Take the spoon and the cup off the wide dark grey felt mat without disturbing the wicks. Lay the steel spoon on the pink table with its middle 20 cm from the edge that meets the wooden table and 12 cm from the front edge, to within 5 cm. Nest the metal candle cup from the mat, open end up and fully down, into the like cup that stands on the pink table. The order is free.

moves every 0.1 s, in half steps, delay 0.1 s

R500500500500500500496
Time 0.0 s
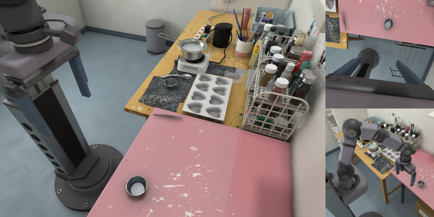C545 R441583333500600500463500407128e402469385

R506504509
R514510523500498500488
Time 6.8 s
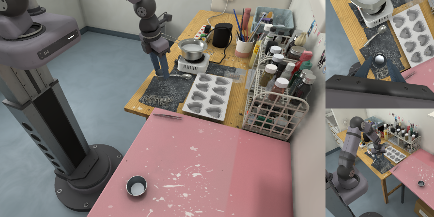C545 R501616422517598512555500416056e440488411

R587498438500532500500
R574500428500534500500
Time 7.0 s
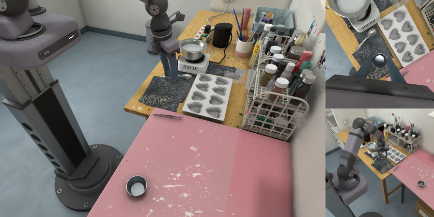C545 R511615416518598510545501411056e444493408

R545500415498534499500
R514500405498534499500
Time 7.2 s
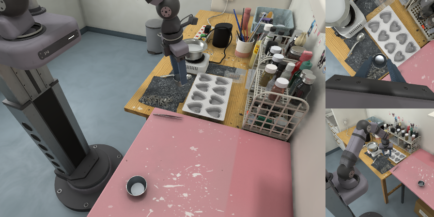C545 R518616408519598507533501406056e446496404

R487500406499534497500
R471502410499536497500
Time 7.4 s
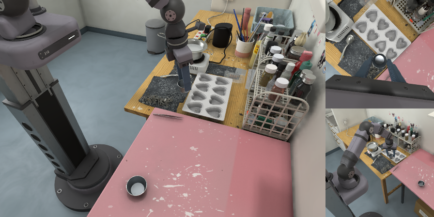C545 R518616397520598504521500402056e445495400

R465500415500536500500
R464500417500536500500
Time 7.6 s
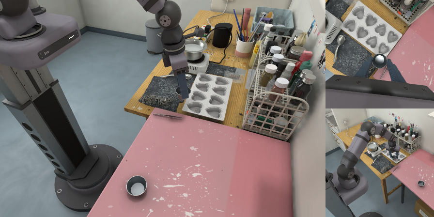C545 R515616388521598502507500400056e443494396

R464502417499534502500
R463500414499534502500
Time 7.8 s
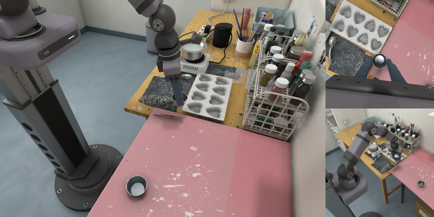C545 R511616379521598499494501400056e441493392

R463500414500536500500
R463502414498536499500
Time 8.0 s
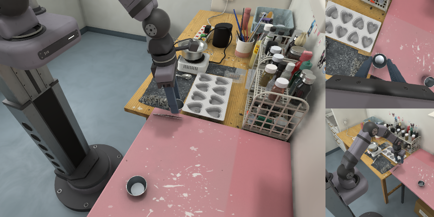C545 R507616369520598497481501402056e440492388

R462502413497534501500
R461500410499534502500
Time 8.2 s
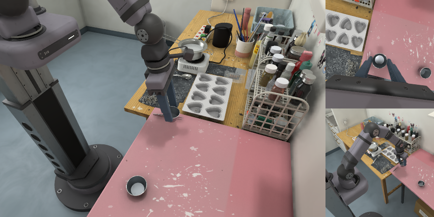C545 R503616360520598494468500405056e438492385

R459500407500536500500
R458500404500536500500
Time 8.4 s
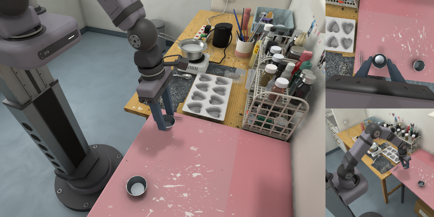C545 R499616350519598491456500410056e436492380

R457500401499532502500
R458502399499530502500
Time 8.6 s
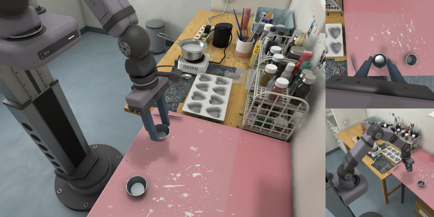C545 R494616340518598489444501417056e434493376

R457502401500528500500
R458500404498524499500
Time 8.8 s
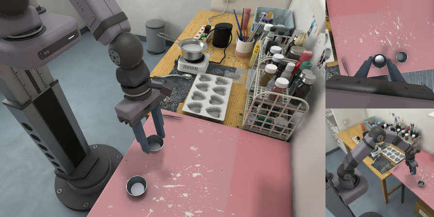C545 R490616329516598487436501423056e432495371

R462500413497516501500
R470500430499510502500
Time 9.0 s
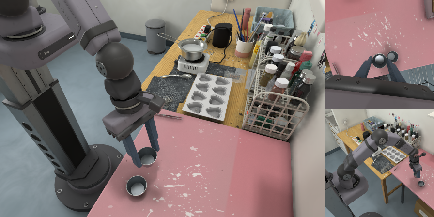C545 R485616318515598486430501429056e430497366

R480500452
R487500468
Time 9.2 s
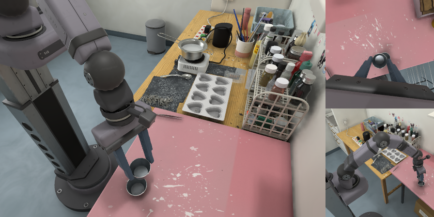C545 R482616312514598486428500431056e429498364

R493500481
R496500491
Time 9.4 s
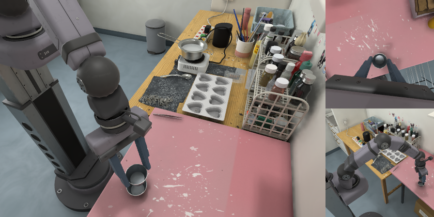C545 R481616309514598485428500431056e428499363

hold
hold
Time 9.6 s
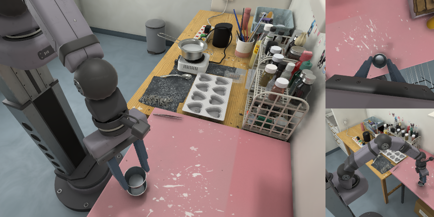C545 R481616308514598485428500431056e428499362

R500500500
hold
R500502500
R498514503
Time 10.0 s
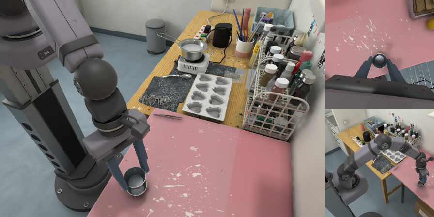C545 R480616308514598485428500431056e428499362

R497528505
R499544506
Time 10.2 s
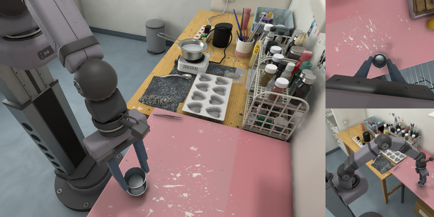C545 R480618308514598485428500431056e429500362

R500552504
R499542502
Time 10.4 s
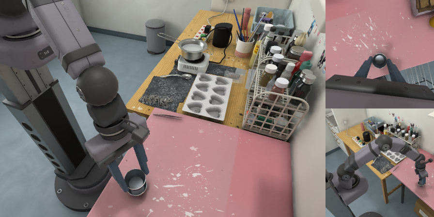C545 R480624309514598485428500431056e430503361

R500528500
R500516500
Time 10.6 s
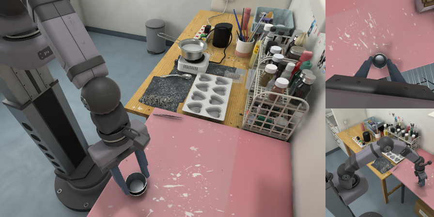C545 R480628309514598485428500431056e431505360

R500512500
hold
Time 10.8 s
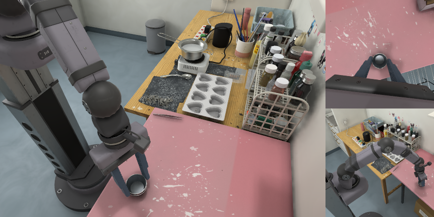C545 R480629309514598485428500431056e431506360

R500502500500500500516
hold
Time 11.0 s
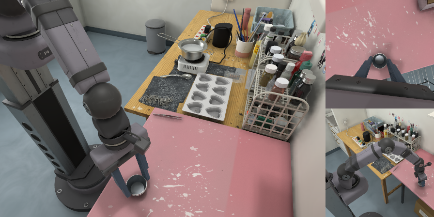C545 R480630309514598485428500431056e431506360

hold
hold
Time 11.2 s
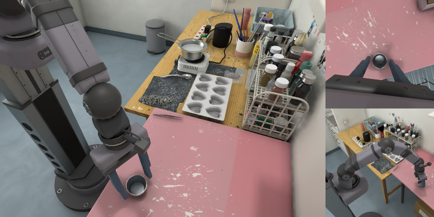C545 R480630309514598485428500431072e431506360

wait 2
R500482500
R500462504
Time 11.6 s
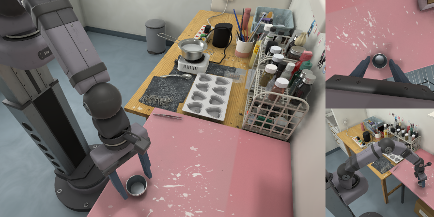C545 R480629309514598485428500431072e431506360

R506450529500498500500
R512452557500496500500
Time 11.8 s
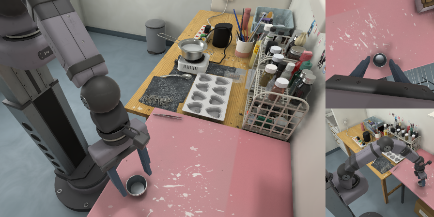C545 R480623311514598485428500431072e430501362

R520464582500492500500
R524480599500488500496
